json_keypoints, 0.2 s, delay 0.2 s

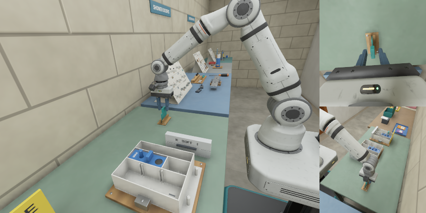R 586 18 82, -1 0 -100, 100 1 -1, 34. Camera 276 670 424, 41 -81 -42, -90 -42 -8
{"arm": {"points": [586.5, 18.5, 202.0, 558.9, 17.8, 82.2, 612.7, 18.2, 81.9]}}

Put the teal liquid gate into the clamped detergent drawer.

{"arm": {"points": [586.0, 18.5, 201.4, 572.1, 18.0, 81.5, 598.9, 18.1, 81.4]}}
